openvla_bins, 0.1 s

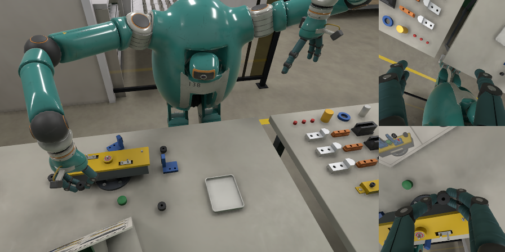R -311 170 689, -2 71 70, -100 1 -4, 15, tips 0 -16 145, 12 16 146, -12 17 146. L 362 -208 782, -2 72 70, -81 40 -43, 126, tips 0 75 145, 12 -74 147, -12 -74 147. Base. Camera 1548, 2 -71 -70

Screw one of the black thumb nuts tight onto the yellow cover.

123 119 128 129 99 100 1 128 130 127 128 127 127 128 127 127 128 128 128 128 128 128 255 128 128 128 128 128 128 128 128 128 128 128 128
